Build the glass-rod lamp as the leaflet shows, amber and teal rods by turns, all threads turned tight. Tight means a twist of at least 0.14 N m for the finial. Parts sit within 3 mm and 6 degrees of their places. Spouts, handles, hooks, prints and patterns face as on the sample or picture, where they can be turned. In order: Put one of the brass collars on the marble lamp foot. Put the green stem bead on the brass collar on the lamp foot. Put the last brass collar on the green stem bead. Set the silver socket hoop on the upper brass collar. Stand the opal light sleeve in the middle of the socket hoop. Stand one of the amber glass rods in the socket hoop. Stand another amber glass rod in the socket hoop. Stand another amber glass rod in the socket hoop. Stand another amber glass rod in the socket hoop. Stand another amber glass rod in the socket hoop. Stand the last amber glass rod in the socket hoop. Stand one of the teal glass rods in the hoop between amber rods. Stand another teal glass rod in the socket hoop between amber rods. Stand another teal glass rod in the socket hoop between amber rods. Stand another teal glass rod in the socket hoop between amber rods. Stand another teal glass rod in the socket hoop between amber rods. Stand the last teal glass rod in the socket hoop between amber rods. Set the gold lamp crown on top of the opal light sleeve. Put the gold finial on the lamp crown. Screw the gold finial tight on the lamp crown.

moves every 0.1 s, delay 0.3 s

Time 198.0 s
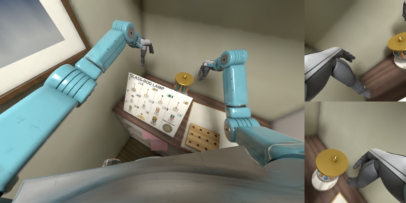C555 R576604366485599505517498599020t515522624i515571626m506543574e585595279 L490586387510599512454515413096t515512623i521394624m504394625e443552297

R541499466
R541502467
R541505467
R540508466500501500500
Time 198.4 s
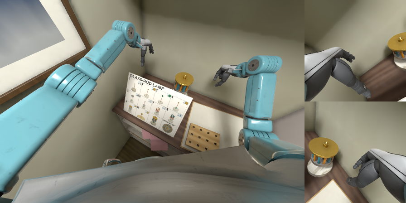C555 R594602351484599504517498599020t515522624i515571626m506543574e594596266 L490586387510599512454515413096t515512623i521394624m504394625e443552297

R539512466
R538515466
R537518466499502499500
R537521467499503499500
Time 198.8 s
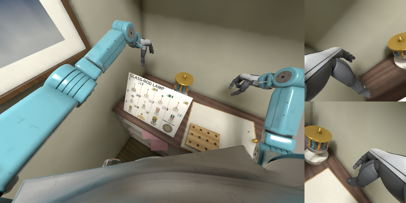C555 R611606337484599505518498598020t515522624i515571626m506543574e600597252 L490586387510599512454515413096t515512623i521394624m504394625e443552297

R536523467499503499500
R534526468499504498500e494504478
R533528469499506498500
R532529470499507498500
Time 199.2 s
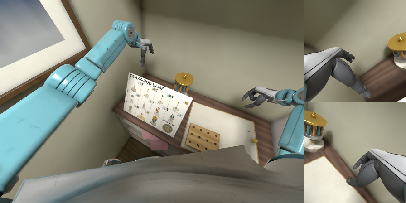C555 R628614322485599505521498598020t515522624i515571626m506543574e600598240 L490586387510599512454515413096t515512623i521394624m504394625e443552297

R532530470499509497500
R531531471498510496500
R531532472498511496500
R530534472498513496500
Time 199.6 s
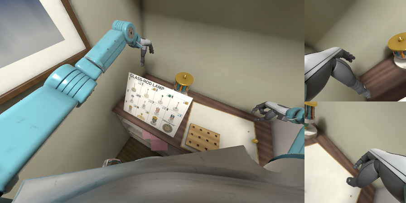C555 R642627309489599505531499595020t515522624i515571626m506543574e597600232 L490586387510599512454515413096t515512623i521394624m504394625e443552297

R530535473497514496500
R528536474497514496500
R527536476497514496500
R521534481497513496500
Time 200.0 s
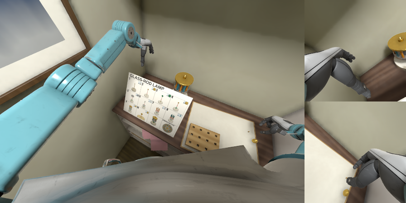C555 R656642297495600503548500588020t515522624i515571626m506543574e594601228 L490586387510599512454515413096t515512623i521394624m504394625e443552297

R513528489498509497500
R506519495
R502508499500502499500
R500501501500501500500
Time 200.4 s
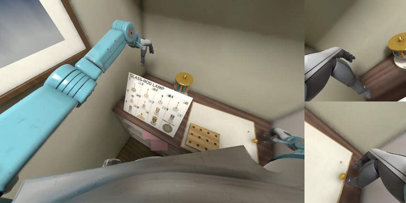C555 R665656288500600500563500578020t515522624i515571626m506543574e592602229 L490586387510599512454515413096t515512623i521394624m504394625e443552297

hold
hold
R500500500
R500501500
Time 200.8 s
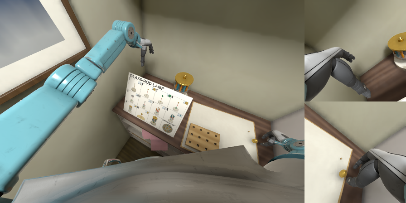C555 R665658288500600500564500577020t515522624i515571626m506543574e592602229 L490586387510599512454515413096t515512623i521394624m504394625e443552297

R499505502
R496511504
R495517505
R494521505t500502500i500498500
R496519503i500496499
R498515501t501506499i501492498m500500498
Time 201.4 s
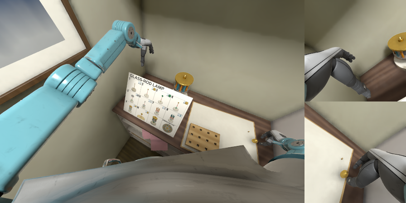C555 R664661289500600500564500577020t515522624i515571626m506543574e591603231 L490586387510599512454515413096t515512623i521394624m504394625e443552297

R499508500500499500500t500503500i500495500m500500501
R500503500500497500500t500503500m500500501
R501500500500497499500t500502501i500498501
R500500500500497500500t500503500i500495500
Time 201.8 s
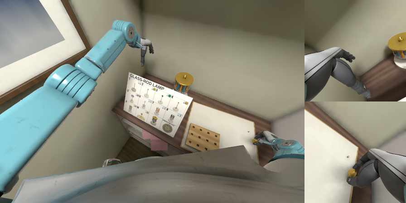C555 R663669290500600500564500577014t515526624i516566624m506543573e591603233 L490586387510599512454515413096t515512623i521394624m504394625e443552297

R500500500t499500500i500499500
R500500500500499500500t500504499i501495499m500500499
Rt501510498i502491497m500500497
Rt502514497i502487496
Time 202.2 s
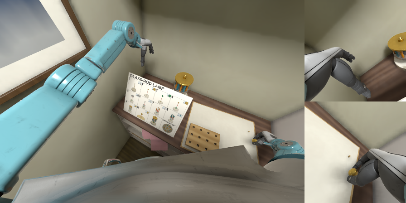C555 R663669290500600500560500580011t515527625i515564626m506543574e592603232 L490586387510599512454515413096t515512623i521394624m504394625e443552297

R500499500m500500497
R500494500t501514496i501487496m500500497
R498487501m500500497e496501498
R491479507500497500500m500500497e494503497
